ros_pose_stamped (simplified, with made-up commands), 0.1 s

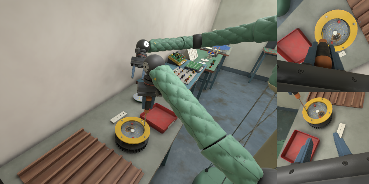R 833 -240 266, 8 70 -71, 99 -10 0, 50. L 775 4 238, 0 0 -100, 99 12 0, 27. Base. Camera 841 551 658, -2 -85 -53, -100 -3 9
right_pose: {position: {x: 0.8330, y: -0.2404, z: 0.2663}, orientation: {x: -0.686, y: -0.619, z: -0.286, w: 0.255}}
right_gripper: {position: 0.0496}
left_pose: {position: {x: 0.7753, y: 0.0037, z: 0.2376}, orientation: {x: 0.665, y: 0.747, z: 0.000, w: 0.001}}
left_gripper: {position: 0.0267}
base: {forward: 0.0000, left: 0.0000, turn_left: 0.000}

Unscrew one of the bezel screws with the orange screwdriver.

right_pose: {position: {x: 0.8332, y: -0.2401, z: 0.2664}, orientation: {x: -0.686, y: -0.619, z: -0.286, w: 0.255}}
left_pose: {position: {x: 0.7710, y: 0.0471, z: 0.2359}, orientation: {x: 0.730, y: 0.683, z: 0.001, w: 0.001}}
left_gripper: {position: 0.0001}
